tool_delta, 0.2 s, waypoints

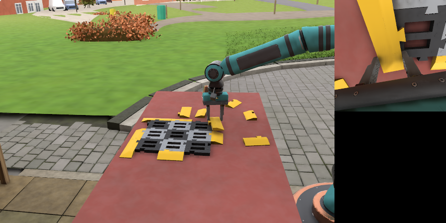R 202 567 1339, 0 100 -1, -100 0 1, 49. Base. Camera 1407, -1 37 93, 100 4 0

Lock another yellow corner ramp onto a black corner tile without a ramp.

R477481509501499518489 B500500500
